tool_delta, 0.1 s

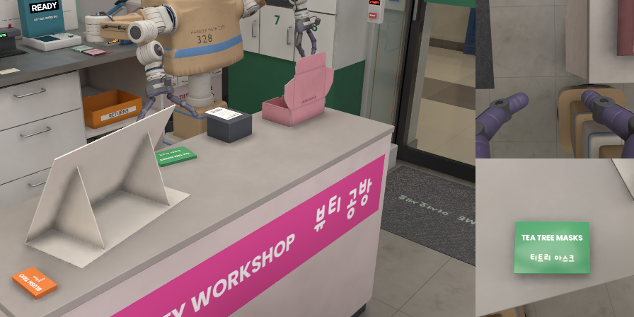R -220 666 1718, 24 88 -40, -85 0 -52, 126, tips 0 -101 126, 0 101 129. L 296 598 2371, 20 96 -17, -66 0 -75, 52, tips 0 35 146, 0 -34 147. Base. Camera 775, 0 41 91, 100 0 0

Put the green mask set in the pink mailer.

R495499515501500499500t500506505i500493504 L500500500500500500501t500501500i500500500
